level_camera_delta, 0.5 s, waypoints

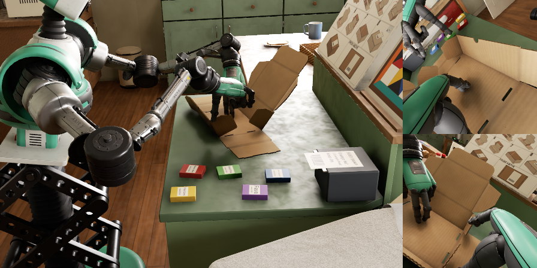R 60 475 1189, 8 95 31, 89 -21 40, 96, tips 15 -10 124, 23 100 126, 7 103 125, -10 40 66, -22 39 60. L 65 552 1396, 3 100 -2, 5 2 100, 96, tips 15 10 122, 24 -106 124, 6 -106 125, -10 -40 66, -21 -39 60. Base. Camera 567, -2 42 91, 100 5 0

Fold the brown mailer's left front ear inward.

R462492561463488523496t500502501i501503499m500497500r500500500l501500500 L497517502506502503490t501499500i500500500m505505503r500500500l500499500 B500500500
